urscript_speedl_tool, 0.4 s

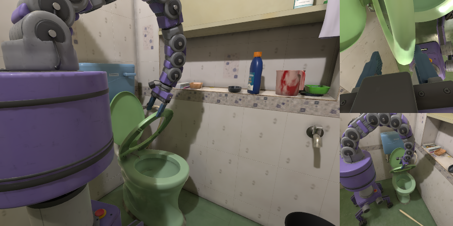R -83 209 831, -43 90 6, 74 40 -54, 57. Base. Camera 930, 0 26 97, 100 0 0

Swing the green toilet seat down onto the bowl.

speedl(in_tool([0.019, 0.209, 0.114, 0.07, 0.22, -0.01]), a=5)
rq_move(29)
set_base([0.000, 0.000, 0.000])
